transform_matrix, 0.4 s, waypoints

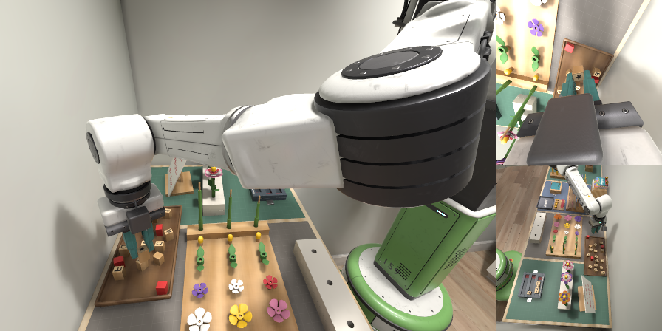R 854 -54 129, 1 0 -100, 96 28 1, 19. Base. Camera 798 306 508, -35 -79 -49, -93 36 8
matrix: -0.284 0.959 0.008 0.854 0.959 0.284 -0.001 -0.054 -0.003 0.007 -1.000 0.129; gripper: 0.019
base: 0.000 0.000 0.000

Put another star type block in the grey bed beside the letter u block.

matrix: 0.242 0.970 0.003 0.810 0.970 -0.242 0.001 -0.112 0.002 0.002 -1.000 0.229; gripper: 0.014
